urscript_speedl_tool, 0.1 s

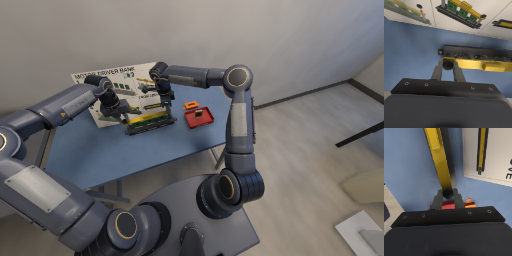R -133 540 489, 0 100 0, -21 0 98, 25. L -355 539 408, 0 100 0, 94 0 33, 25. Base. Camera 646, 0 83 56, 100 0 0

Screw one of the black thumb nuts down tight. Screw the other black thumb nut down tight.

speedl(in_tool([0.000, 0.000, 0.000, -0.01, 0.00, 2.11]), a=5) # right
rq_move(206) # right
speedl(in_tool([-0.002, -0.003, 0.001, 0.01, 0.01, 2.09]), a=5) # left
rq_move(206) # left
set_base([0.000, 0.000, 0.00])
